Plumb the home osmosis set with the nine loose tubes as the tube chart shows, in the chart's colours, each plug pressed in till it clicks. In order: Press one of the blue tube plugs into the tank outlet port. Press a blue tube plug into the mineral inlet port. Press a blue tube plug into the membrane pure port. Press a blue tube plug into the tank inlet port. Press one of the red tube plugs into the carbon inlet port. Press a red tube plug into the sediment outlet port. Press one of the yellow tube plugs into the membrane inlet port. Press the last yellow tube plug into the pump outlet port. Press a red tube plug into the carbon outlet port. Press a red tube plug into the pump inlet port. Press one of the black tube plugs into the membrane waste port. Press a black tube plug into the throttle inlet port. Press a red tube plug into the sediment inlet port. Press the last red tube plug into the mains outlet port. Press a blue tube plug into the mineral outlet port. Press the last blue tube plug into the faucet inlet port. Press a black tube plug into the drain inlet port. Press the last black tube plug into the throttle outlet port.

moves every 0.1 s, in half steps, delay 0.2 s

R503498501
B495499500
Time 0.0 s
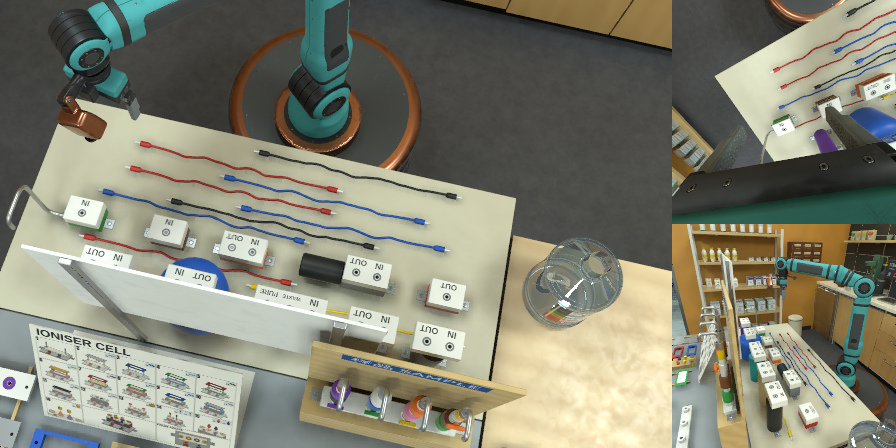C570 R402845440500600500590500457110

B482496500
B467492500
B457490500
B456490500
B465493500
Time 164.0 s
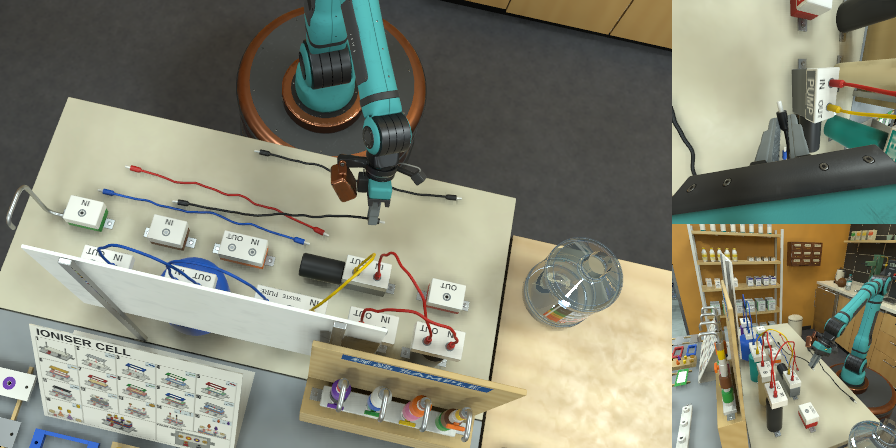C570 R541894399491583445502445417013

R510414525457494530500
R511416524458494531500
R512418521458496531500
R512418518459498531500
R512420515458498530500
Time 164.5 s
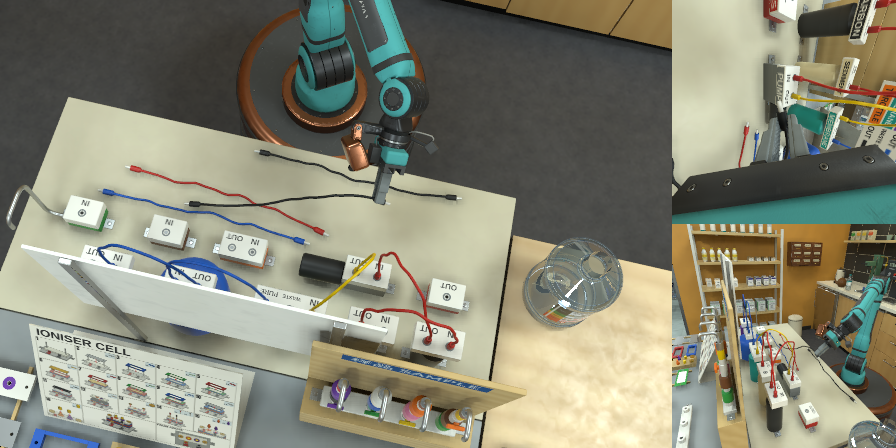C570 R543877404480561423519425436013

R510418513458500533500
R509420509460502534500
R506422506461504535500
R503422502462504536500
R499422499464506538500
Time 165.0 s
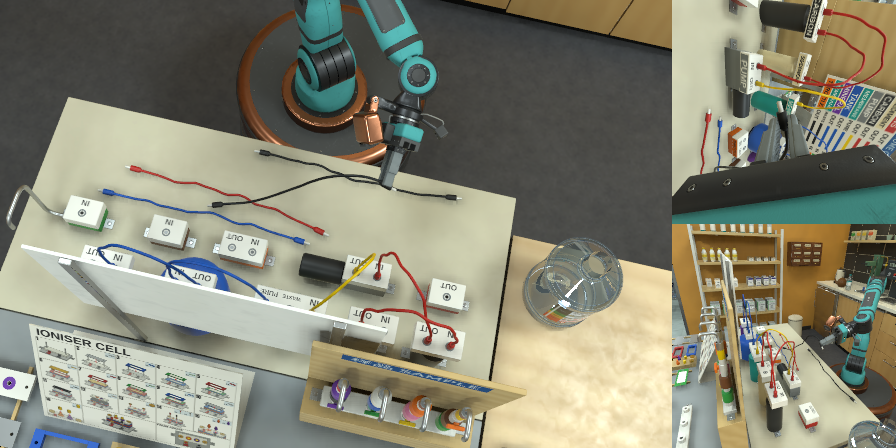C570 R545863406471535411535417456013

R493420492466508540500
R486422488470512541500
R475424478474514543500
R462428468480516546500
R445436454490518546500
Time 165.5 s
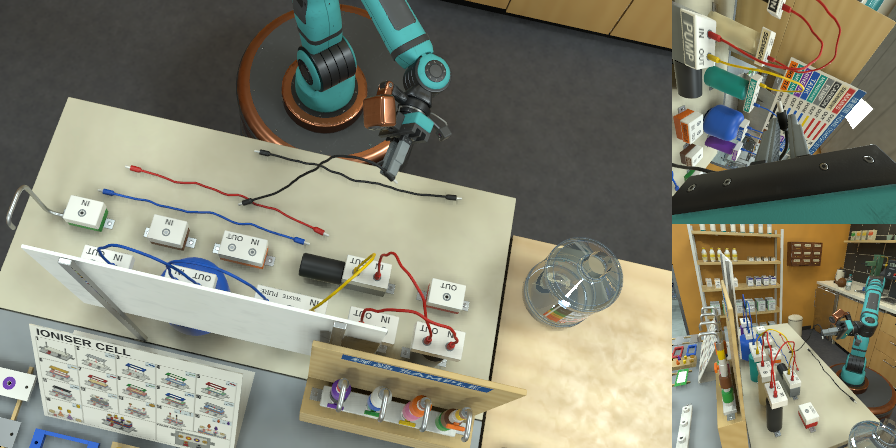C570 R544848405462505408554421473013

R431448439499518548500
R418466424509518546500
R411482412516518543500
R407502401524516538500
R406516396529514533500
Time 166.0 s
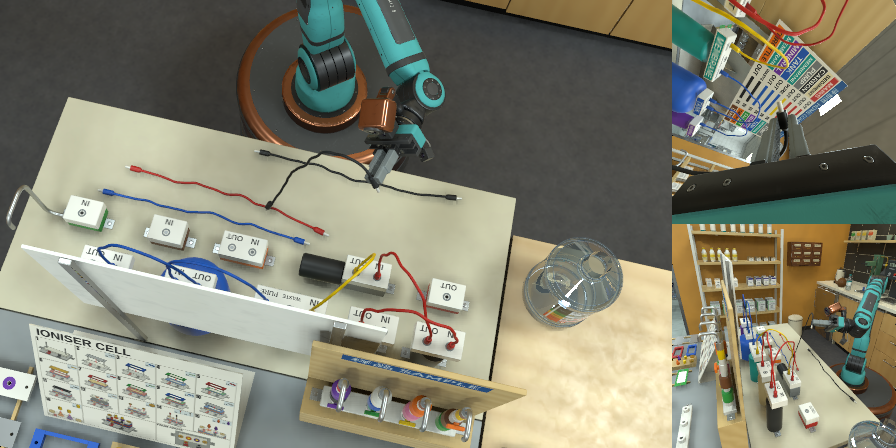C570 R534836395454486412574439471013

R409534392533510529500
R413544391532508524500
R418554390533506521500
R422560390533506518500
R424566391532504516500
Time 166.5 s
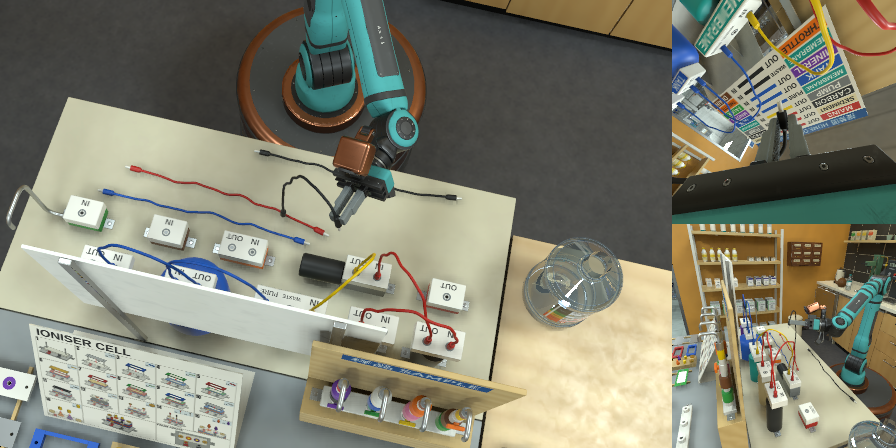C570 R515841372449492414582466454013

R428570394531504514500
R433572400532502514500
R440572410532502511500
R451568427532500510500
R462562444531500508500
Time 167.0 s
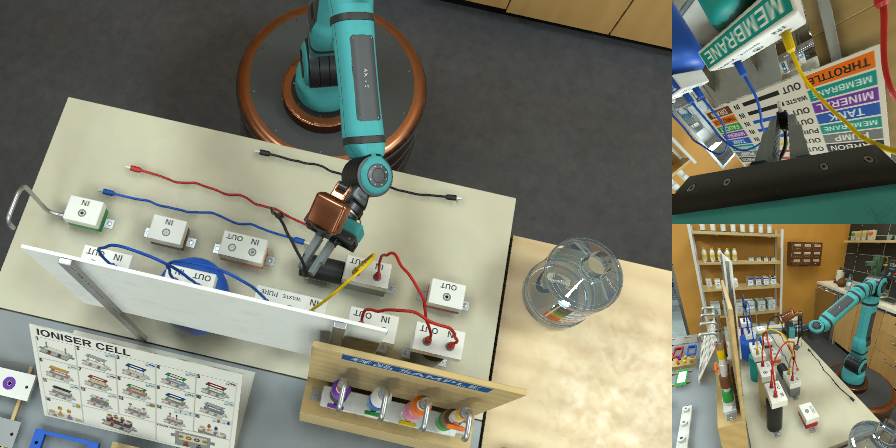C570 R500854351447505415584487447013

R478542466523500506500
hold
R496506498
hold
hold
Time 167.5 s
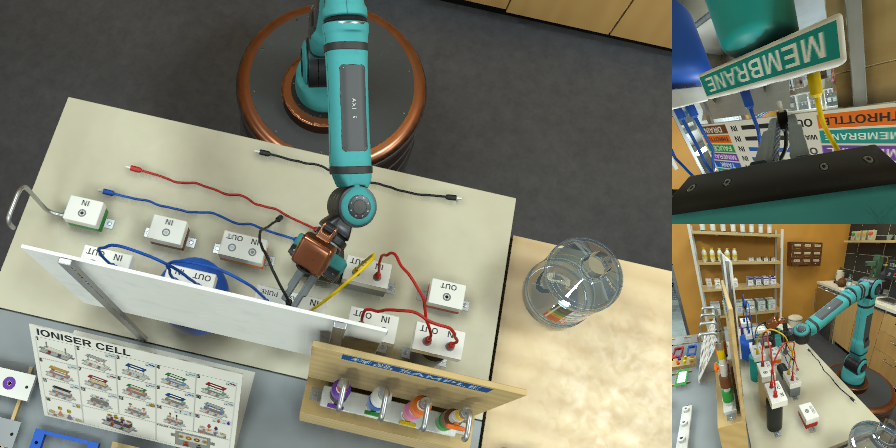C570 R495864341446516417584499446013

hold
hold
hold
hold
hold
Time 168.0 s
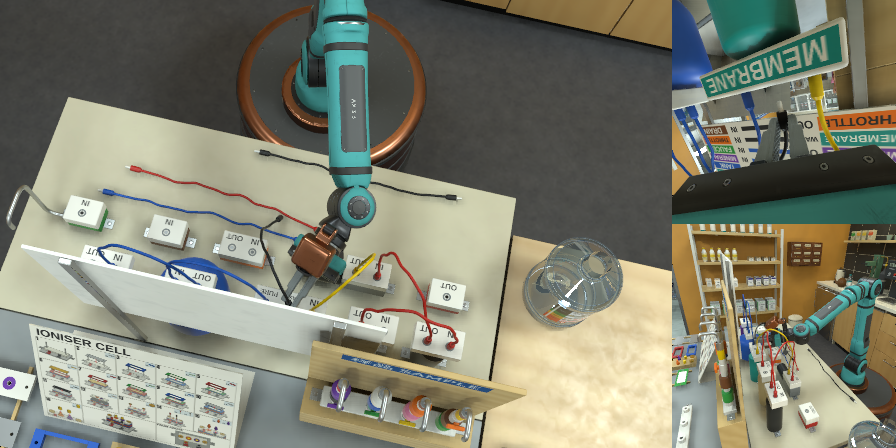C570 R495864341446517417584500446013

hold
R499506503499500503500
R499516503498500504500
R498524501
R498524501
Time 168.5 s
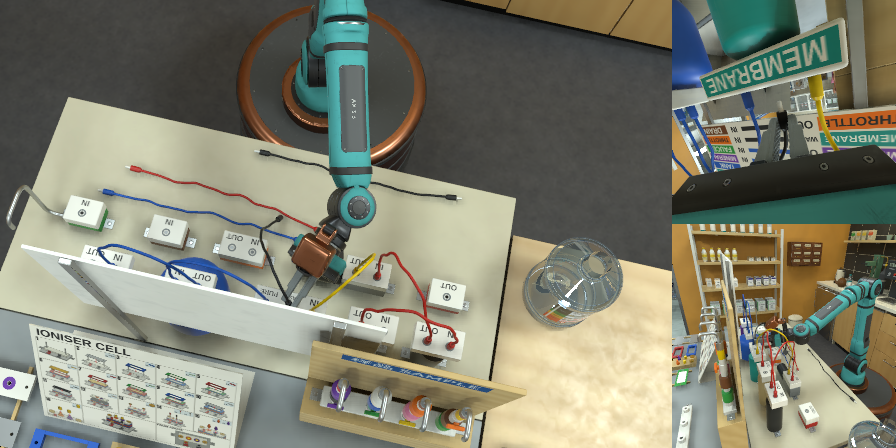C570 R495865341446517417584500446013

R498524501
R499524503
R499526503
R499524503
R499526503
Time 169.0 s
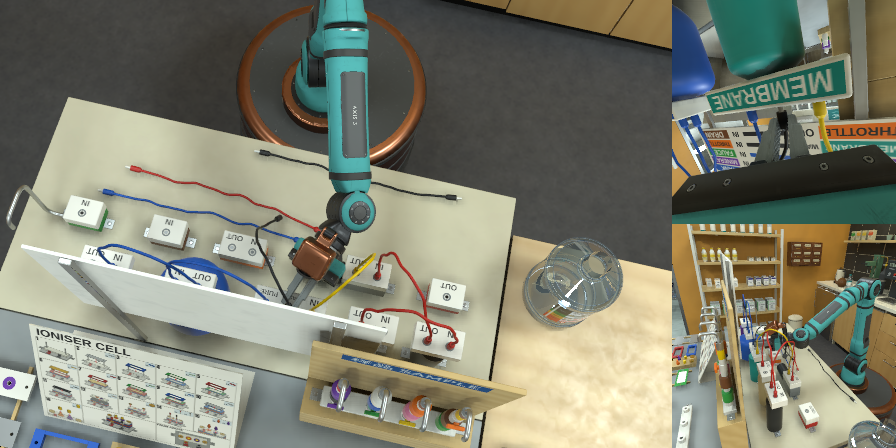C570 R495870341446515417584501445013

R499524503
hold
hold
R498514501
hold
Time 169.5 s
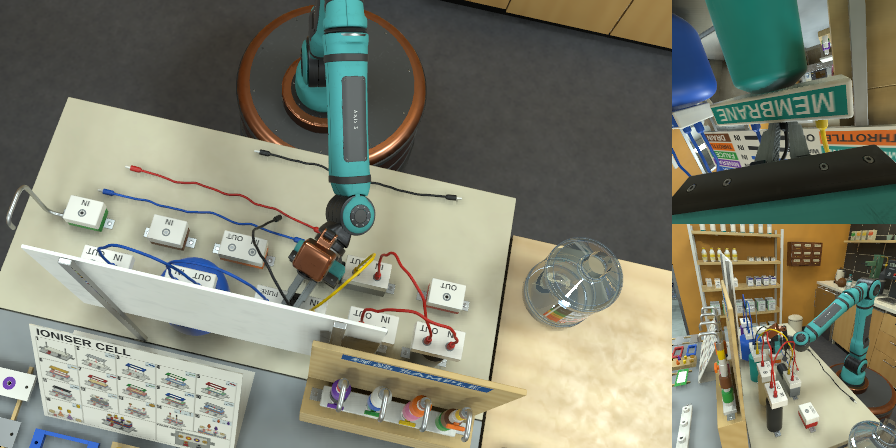C570 R495873341446513417584500446013

hold
R498506501
R499502503
R499500503
hold
hold
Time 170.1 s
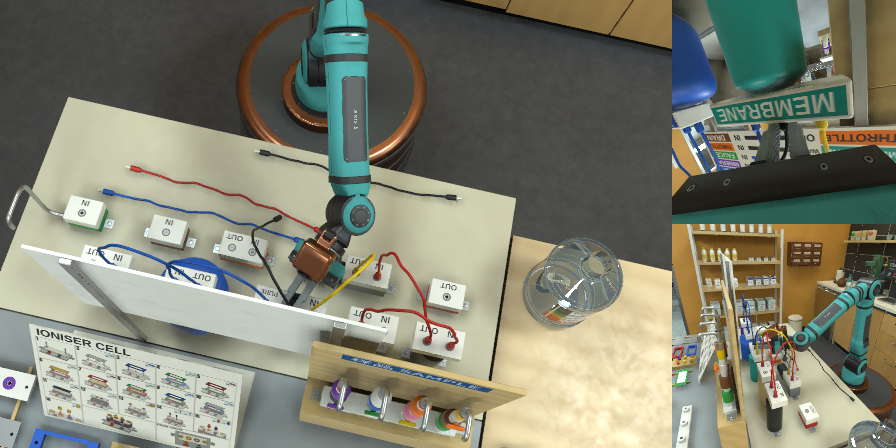C570 R495873341446514417584501446013

hold
R499496503502500499509
R499492503502500499514
R499490503
R499490503500500500500
